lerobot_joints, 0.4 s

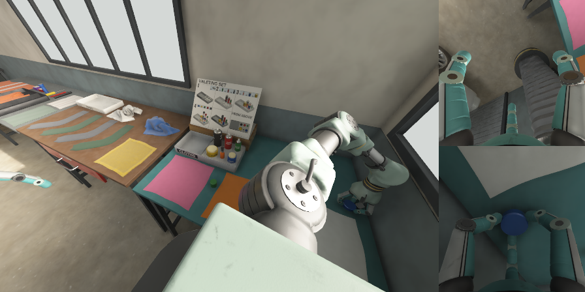R joints 110 103 105 67 63 63 43, -297 -648 19, -5 -1 -100, 67 -74 -3, 43, tips 0 -27 146, 30 17 146, -24 14 146. L joints 106 14 -92 74 -115 118 -69, 549 46 347, 0 0 -100, 0 -100 0, 142, tips 0 82 147, 71 -41 147, -71 -41 147. Torso joints 442. Base. Head -60 42. Camera 65 -75 664, 37 -64 -67, -87 -50 0
{"right_j1.pos": 109.7, "right_j2.pos": 103.2, "right_j3.pos": 104.7, "right_j4.pos": 67.3, "right_j5.pos": 63.0, "right_j6.pos": 63.3, "right_j7.pos": 42.8, "right_grip.pos": 31, "right_thumb_x.pos": 0.0, "right_thumb_y.pos": -27.5, "right_thumb_z.pos": 145.8, "right_index_x.pos": 29.7, "right_index_y.pos": 16.9, "right_index_z.pos": 145.8, "right_middle_x.pos": -23.6, "right_middle_y.pos": 14.1, "right_middle_z.pos": 146.0, "left_j1.pos": 106.3, "left_j2.pos": 13.9, "left_j3.pos": -91.9, "left_j4.pos": 74.3, "left_j5.pos": -115.3, "left_j6.pos": 118.4, "left_j7.pos": -68.8, "left_grip.pos": 100, "left_thumb_x.pos": 0.0, "left_thumb_y.pos": 82.0, "left_thumb_z.pos": 146.6, "left_index_x.pos": 71.1, "left_index_y.pos": -41.0, "left_index_z.pos": 146.5, "left_middle_x.pos": -71.1, "left_middle_y.pos": -41.0, "left_middle_z.pos": 146.5, "t1.pos": 441.9, "forward.pos": 0.0, "left.pos": 0.0, "turn_left.pos": 0.0, "pan.pos": -60.0, "tilt.pos": 41.9}

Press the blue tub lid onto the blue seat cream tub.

{"right_j1.pos": 103.1, "right_j2.pos": 90.2, "right_j3.pos": 102.2, "right_j4.pos": 84.1, "right_j5.pos": 67.4, "right_j6.pos": 72.6, "right_j7.pos": 34.1, "right_grip.pos": 20, "right_thumb_x.pos": 0.0, "right_thumb_y.pos": -13.7, "right_thumb_z.pos": 140.6, "right_index_x.pos": 10.8, "right_index_y.pos": 6.1, "right_index_z.pos": 139.3, "right_middle_x.pos": -6.0, "right_middle_y.pos": 4.2, "right_middle_z.pos": 138.0, "left_j1.pos": 106.3, "left_j2.pos": 13.9, "left_j3.pos": -92.0, "left_j4.pos": 74.1, "left_j5.pos": -115.2, "left_j6.pos": 118.3, "left_j7.pos": -69.1, "left_grip.pos": 100, "left_thumb_x.pos": 0.0, "left_thumb_y.pos": 82.0, "left_thumb_z.pos": 146.6, "left_index_x.pos": 71.1, "left_index_y.pos": -41.0, "left_index_z.pos": 146.5, "left_middle_x.pos": -71.1, "left_middle_y.pos": -41.0, "left_middle_z.pos": 146.5, "t1.pos": 442.0, "forward.pos": 0.0, "left.pos": 0.0, "turn_left.pos": 0.0, "pan.pos": -60.0, "tilt.pos": 41.9}
